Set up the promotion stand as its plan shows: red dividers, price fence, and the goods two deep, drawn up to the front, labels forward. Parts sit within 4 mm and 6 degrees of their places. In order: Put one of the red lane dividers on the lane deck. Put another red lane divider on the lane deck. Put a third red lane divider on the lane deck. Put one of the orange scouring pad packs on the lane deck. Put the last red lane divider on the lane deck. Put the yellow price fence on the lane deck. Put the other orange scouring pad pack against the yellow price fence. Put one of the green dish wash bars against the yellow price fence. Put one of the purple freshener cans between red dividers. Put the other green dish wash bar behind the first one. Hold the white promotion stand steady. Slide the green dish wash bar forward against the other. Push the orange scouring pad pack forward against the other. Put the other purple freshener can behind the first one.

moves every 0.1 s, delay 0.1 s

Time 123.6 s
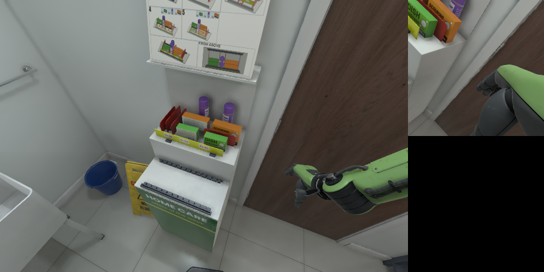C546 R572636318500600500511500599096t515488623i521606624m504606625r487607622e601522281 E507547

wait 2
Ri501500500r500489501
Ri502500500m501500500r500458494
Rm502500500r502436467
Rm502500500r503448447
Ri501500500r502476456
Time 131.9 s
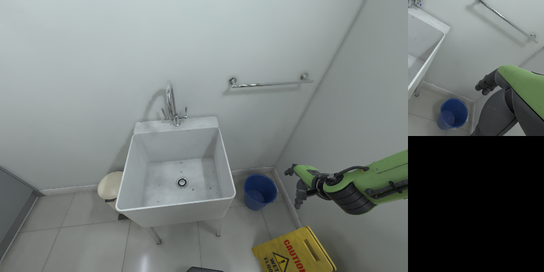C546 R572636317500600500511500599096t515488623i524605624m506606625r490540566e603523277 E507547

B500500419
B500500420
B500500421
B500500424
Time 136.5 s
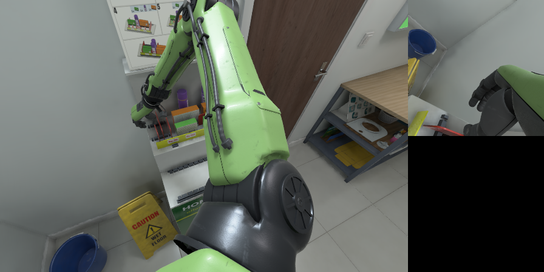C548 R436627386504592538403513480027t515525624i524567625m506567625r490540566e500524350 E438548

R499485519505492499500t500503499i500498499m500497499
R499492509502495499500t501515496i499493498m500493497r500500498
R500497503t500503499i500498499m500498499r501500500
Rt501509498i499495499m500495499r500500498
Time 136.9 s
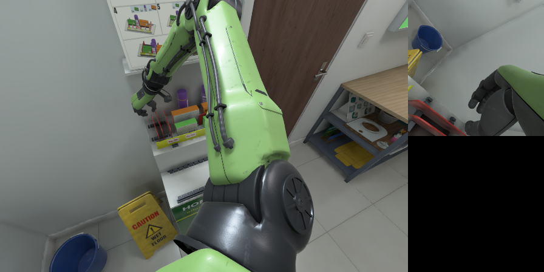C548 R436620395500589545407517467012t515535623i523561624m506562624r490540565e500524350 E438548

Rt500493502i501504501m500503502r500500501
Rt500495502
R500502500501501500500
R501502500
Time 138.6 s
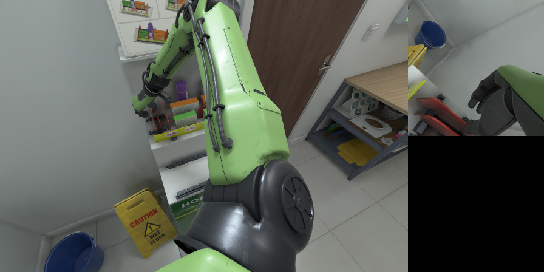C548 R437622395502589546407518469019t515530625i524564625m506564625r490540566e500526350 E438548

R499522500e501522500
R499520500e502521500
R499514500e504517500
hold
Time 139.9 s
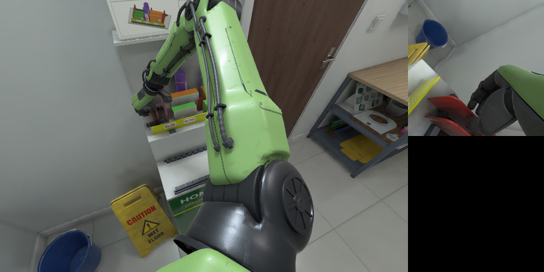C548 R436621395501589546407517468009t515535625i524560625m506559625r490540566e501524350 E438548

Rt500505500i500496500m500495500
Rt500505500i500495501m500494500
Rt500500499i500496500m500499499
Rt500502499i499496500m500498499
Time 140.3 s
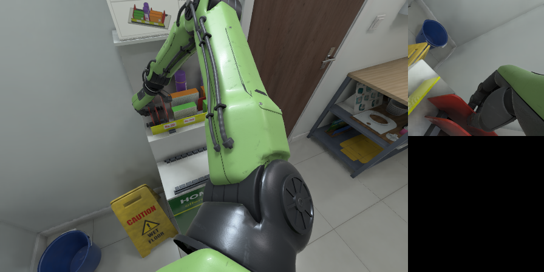C548 R436621395501589546407517468001t515539625i524555626m506554627r490540566e501524350 E438548

Rt500509497i499498499m500496498
Rt501515495i498497498m500494497r500500497
Rt501518494i498495497m499492496
Rm499492496r500500497
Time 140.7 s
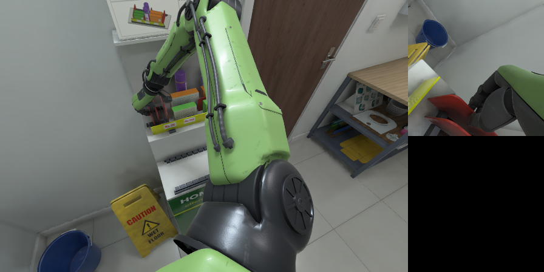C548 R436621395501589546407517468000t515540625i524554626m506554626r490540565e501524350 E438548

Rr500500497
Ri499494498
Rm500491496r500500497
hold
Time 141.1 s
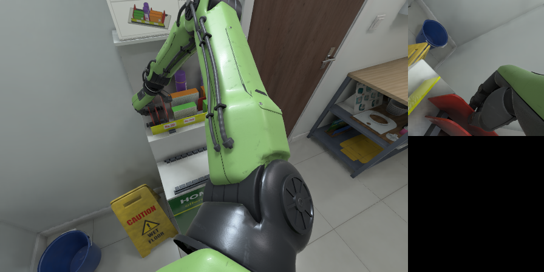C548 R436621395501589546407517468000t515541625i523554625m506554626r490540561e501524350 E438548

R500499500r500501497
R500494500e501495500
R500486499e500487500
R500479499r500501498e501479500
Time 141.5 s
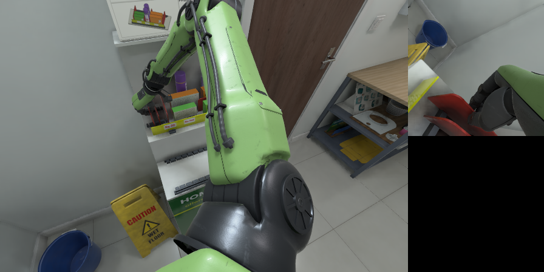C548 R436621395501589546407517468000t515541625i523554625m507554626r490541558e501524350 E438548

R500474499e502477500
R500472499e503476500
R501473499e503477500
R501476499e502478500
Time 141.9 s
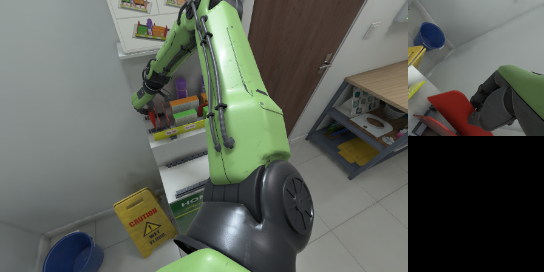C548 R436619395500589545407516468000t515541624i523554626m507554626r490542556e501525350 E438548

R501483499e498480500
R500492499
hold
hold
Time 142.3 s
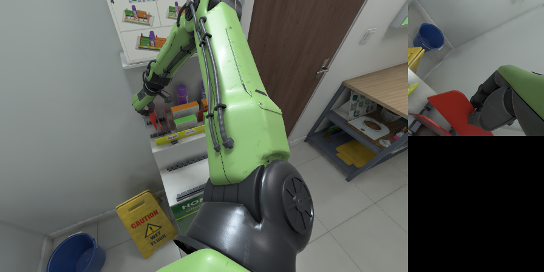C547 R437621395501589546407517468000t515541624i523554626m507554626r490542556e501524351 E438548

R500499501
hold
Rt502515495m498490495r500501500
R500496499e501496500
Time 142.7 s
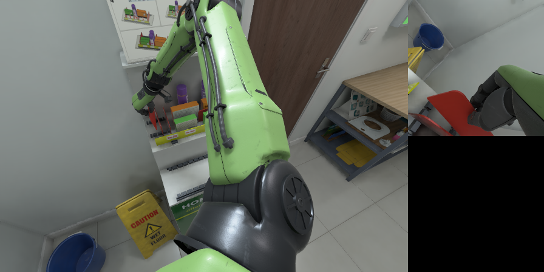C548 R436621395501589546407517468000t515541624i523554626m507554626r490542556e501524350 E438548

R500492499e500492500
R500490499e500492500
R500494500
R500498500
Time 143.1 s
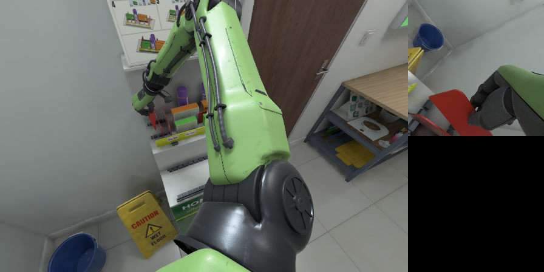C548 R437621395501589546407517468000t515541625i523555626m505553626r490543556e501524350 E438548

hold
hold
hold
R499499488500497501500
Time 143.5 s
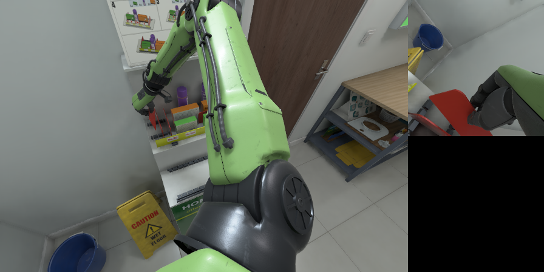C548 R437621395501589546407517468000t515541625i523555626m505553626r490543556e501524350 E438548

R499500475499494502500
R502503460497491504500
R506507449496489505500t501515494m500492495
R509510447495488505500
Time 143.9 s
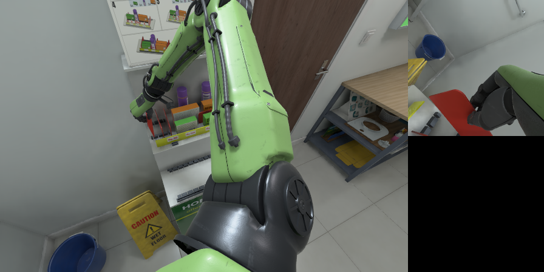C548 R437622379491590542411511457000t515541625i523555626m505553626r490543556e509524351 E438548

R512513450494488505500
R514516452494489505500
R516518452494489506500
R519521452494490507500
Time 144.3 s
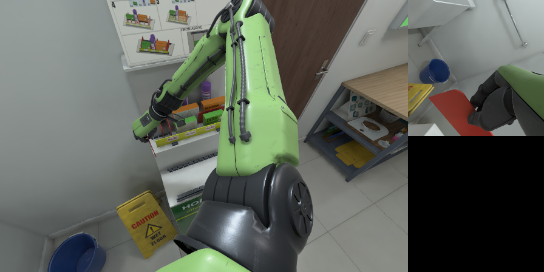C548 R441628360479592533418502443000t515541624i523555626m506554626r490543556e518529353 E438548

R522524452494492507500
R525528455494495508500
R527532460495498507500
R530537474499505504500t500514495
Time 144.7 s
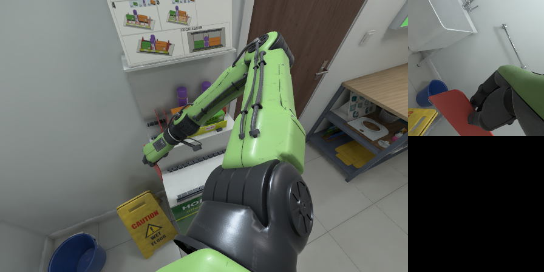C548 R451640340465591523424487436000t515541624i523555626m506554626r490543556e535546353 E438548

R532537490502511501500
R526529507505515497500
R518519518507515494500
R509510520507511494500
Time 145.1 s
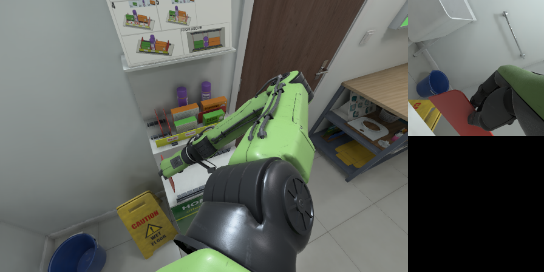C548 R463653338470590533415490449000t515541625i523555626m506554626r490543556e552565346 E438548

R503504516505508496500
R500500509502504498500
hold
hold
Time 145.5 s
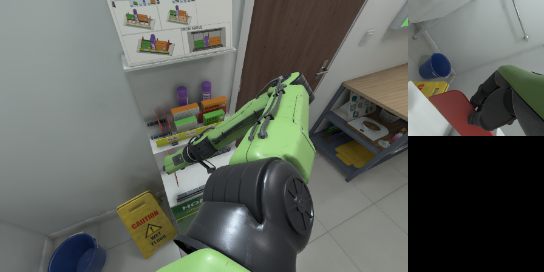C548 R465655344478589540410497457000t515541625i523555626m506554626r490543556e553566346 E438548

hold
hold
hold
R500500500499498498500
R500500500497496496500
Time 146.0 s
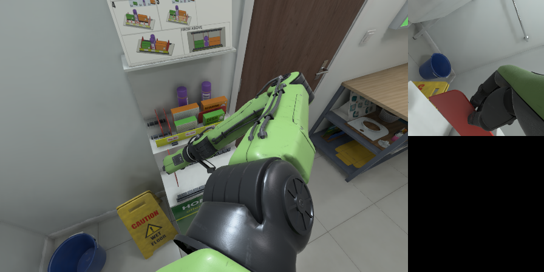C548 R465655344478589539410498456000t515541625i523555626m506554626r490543556e551564347 E438548

hold
hold
hold
R501499500
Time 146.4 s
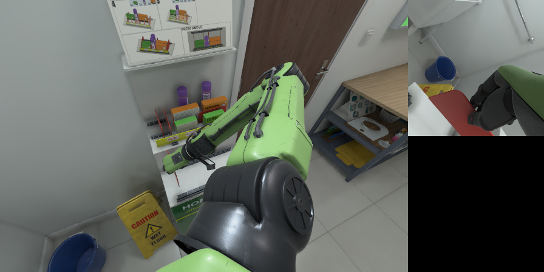C548 R465655344480591537411499454000t515541625i523555626m506554626r490543556e549561349 E438548

hold
R500504500e500503500
R500512500e500511500
R500520500e501519500
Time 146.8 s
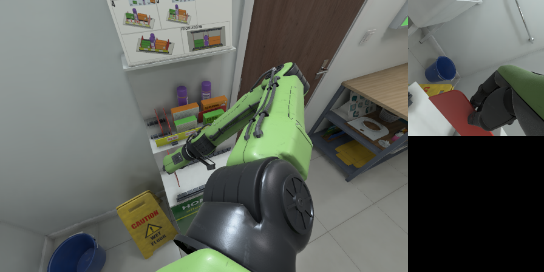C548 R465655344480591537411499454000t515541625i523555626m506554626r490543556e549561349 E438548

R499525500e502524499
R499528500e504527498
R498526500e502524499
R497525499e501523500
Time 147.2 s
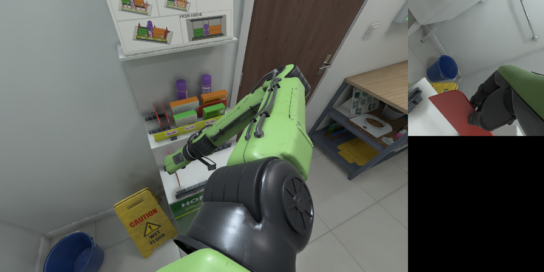C548 R466656344479591537411498454000t515541625i523555626m506554626r490543556e549562348 E438548

R497524499e500522500
R497521499e497519501
R497514499e495513503
hold
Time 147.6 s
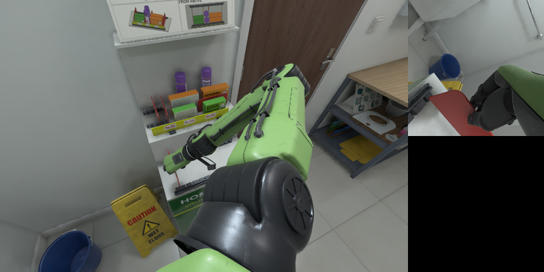C548 R465655344480591537411499454000t515541625i523555626m506554626r490543556e548561348 E438548

hold
hold
hold
hold
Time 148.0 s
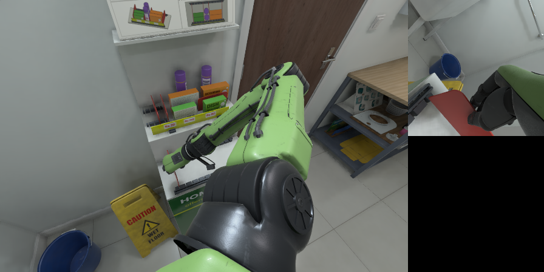C548 R465655344480591537411499454000t515541625i523555626m506554626r490543556e548561349 E438548

R500502500
R500507500e500507500
R500513500e500513500
R500516500e499516500
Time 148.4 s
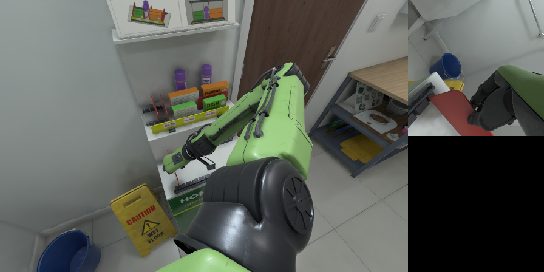C548 R465655344480591537411499454000t515541625i523555626m506554626r490543556e548560349 E438548

R500512500e499512500
hold
hold
hold
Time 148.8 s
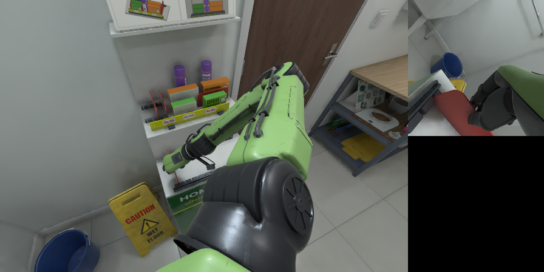C548 R465655344480591537411499454000t515541625i523555626m506554625r490543556e548561349 E438548

R500501500
hold
Rt500509497i500496499m500495498
Rt500501500i500499500m500499500
Rt500499500i500501500m500501500
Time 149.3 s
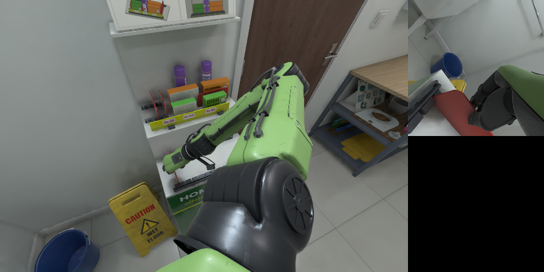C548 R465655344480591537411499454000t514541625i524555626m506554626r490543556e548561349 E438548

Rt500497500i499503500m500503500
Rt500497500i500504500m500504500
Rt500493500i500506500m500506500r500499501
Rt500491500i500507500m500507500r500499505
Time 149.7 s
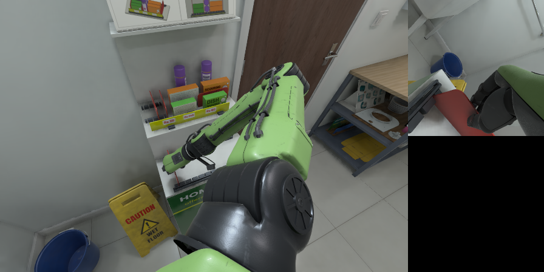C548 R465655344480591537411499454007t514536625i523559626m506558626r490543556e548561348 E438548

Rr500499505
Rr500499505
Rt501499500r500499505
Ri501500500r500499504
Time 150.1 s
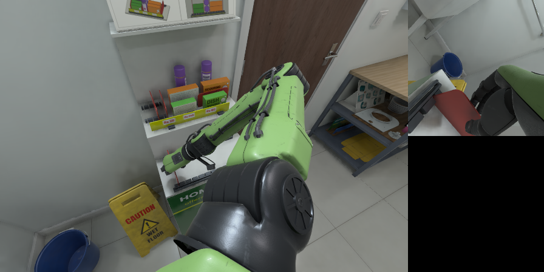C548 R465655344480591537411499454020t514530625i523564626m506563626r490541562e548561349 E438548

Rr500499503
hold
Rr500500501
Rr500500501
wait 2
R500498500
R500493500e500493500
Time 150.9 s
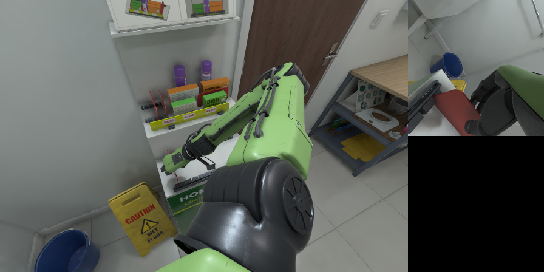C548 R465655344480591537411499454019t515530625i524564626m506564626r490540566e548561349 E438548

R500485500e500485500
R500478499e498478501
R501473499e497474502
R501473500e497475502
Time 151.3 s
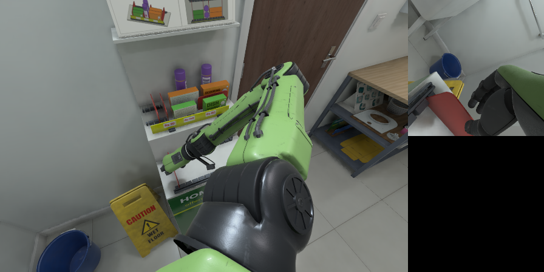C548 R465654344480591537411499454019t515530625i524564626m506564626r490540566e548559349 E438548

R502473500e498476501
R502476500e500478500
R503483500e504483498
R502492500
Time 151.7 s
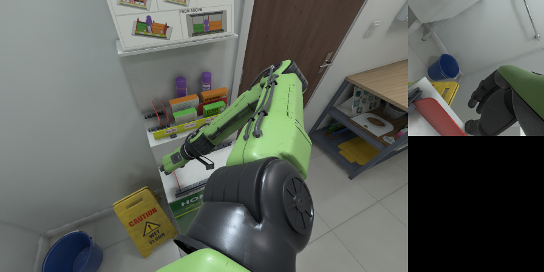C548 R465654344480591537411500454019t515530625i524564626m506564626r490540566e548560349 E438548

R501498500
hold
hold
hold
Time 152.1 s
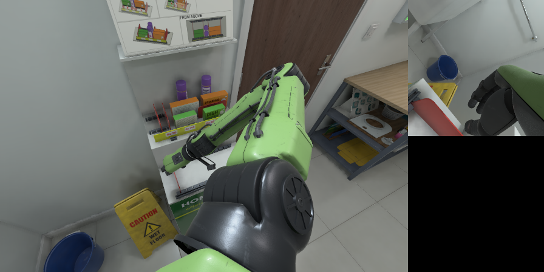C548 R465655344480591537411499454019t515530625i524564626m506564626r490540566e549561348 E438548

R492495513496499501500t500497500i500502500m500503500
R485488527492497502500
R480479539489496501500
R480470545488496500500
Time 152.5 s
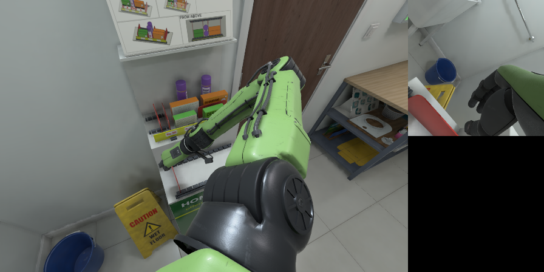C548 R461651351477593529413494452024t515527625i524566626m506566626r490540566e540553352 E438548

R482463545490498498500
R485460542492499496500
R487462537496501494500
R487468534500503493500
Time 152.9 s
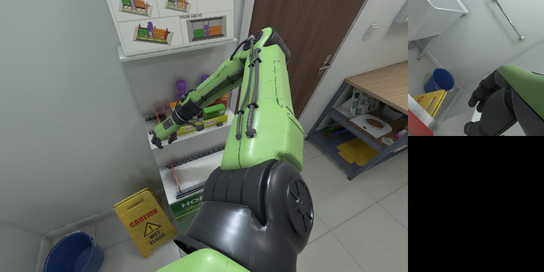C548 R454636370480597515414490450025t515527625i524566626m506566626r490540566e527539354 E438548

R484475535505505493500
R482481537510507492500
R481490536515509493500
R482497532518509495500
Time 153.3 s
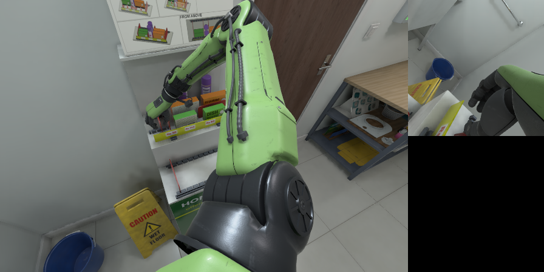C548 R447626386494596526409505458025t515527625i524566626m506566626r490540566e513529353 E438548

R486503523516507497500
R491504516512504498500
R496503508506502499500
hold
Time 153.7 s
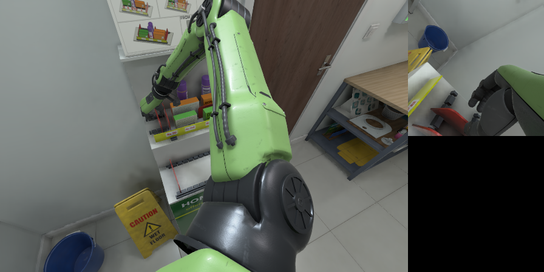C548 R443626396501589545407517469025t515527625i524566626m506566626r490540566e504528352 E438548

hold
hold
R500502499e502503500
R500509500e501510500
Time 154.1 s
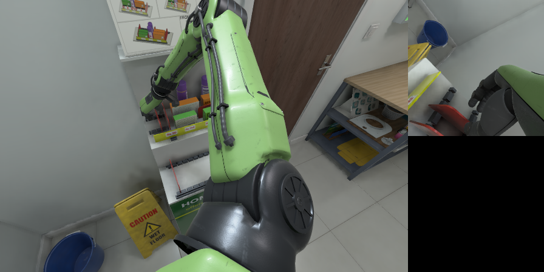C548 R442626396502589546407518469025t515527625i524566626m506566626r490540566e504528352 E438548

R500517500e500517500
R499521500e500520500
R499519500e500519500
R499511500e500512500
